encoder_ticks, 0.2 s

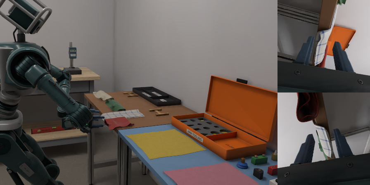R joints 46 31 -109 108 -49 -78 20, 430 -45 -6, 96 25 -14, -14 -2 -99, 39. L joints 59 29 -125 110 -44 -84 30, 432 61 -2, 95 -28 -13, 13 -4 99, 39. Torso joints 367. Base. Camera 11 -1525 526, 39 89 -23, 92 -39 3
2571,2400,804,3282,1493,1160,2280,39,2721,2381,624,3300,1542,1089,2388,39,367,0,0,2048

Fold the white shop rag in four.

2575,2400,809,3275,1498,1171,2283,39,2724,2381,629,3293,1546,1098,2391,39,367,0,0,2048
